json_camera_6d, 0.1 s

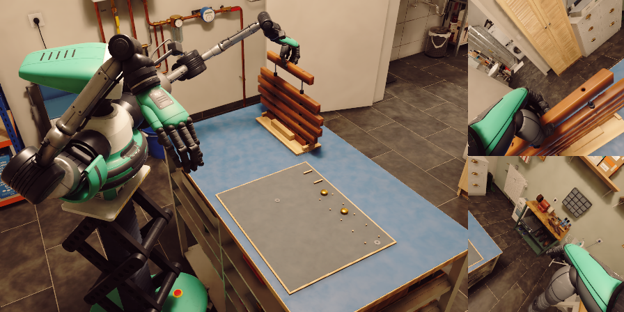R -112 -11 884, 4 81 59, 70 39 -59, 96, tips 15 -12 123, 21 106 124, 4 106 125, -13 107 122, -28 104 102. L 230 -379 1797, 5 81 58, -91 28 -31, 17, tips 16 -29 124, 21 -62 125, 4 -61 125, -12 -60 121, -27 -58 109. Base. Camera 1096, -5 -81 -58
{"right": {"position": [-0.112, -0.011, 0.884], "rotation": [0.712, -0.438, 0.549, 0.701, 0.393, -0.595], "gripper": 0.096, "thumb": [0.015, -0.012, 0.123], "index": [0.021, 0.106, 0.124], "middle": [0.004, 0.106, 0.125], "ring": [-0.013, 0.107, 0.122], "little": [-0.028, 0.104, 0.102]}, "left": {"position": [0.230, -0.379, 1.797], "rotation": [0.410, 0.516, -0.752, -0.911, 0.277, -0.306], "gripper": 0.017, "thumb": [0.016, -0.029, 0.124], "index": [0.021, -0.062, 0.125], "middle": [0.004, -0.061, 0.125], "ring": [-0.012, -0.060, 0.121], "little": [-0.027, -0.058, 0.109]}, "base": [0.000, 0.000, 0.000]}

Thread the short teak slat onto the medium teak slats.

{"right": {"position": [-0.113, -0.011, 0.884], "rotation": [0.712, -0.438, 0.549, 0.701, 0.393, -0.595], "gripper": 0.096, "thumb": [0.015, -0.012, 0.123], "index": [0.021, 0.106, 0.124], "middle": [0.004, 0.106, 0.125], "ring": [-0.013, 0.107, 0.122], "little": [-0.028, 0.104, 0.102]}, "left": {"position": [0.230, -0.374, 1.800], "rotation": [0.410, 0.516, -0.752, -0.911, 0.277, -0.307], "gripper": 0.002, "thumb": [0.014, -0.045, 0.119], "index": [0.021, -0.054, 0.123], "middle": [0.005, -0.056, 0.123], "ring": [-0.013, -0.058, 0.121], "little": [-0.027, -0.058, 0.109]}, "base": [0.000, 0.000, 0.000]}
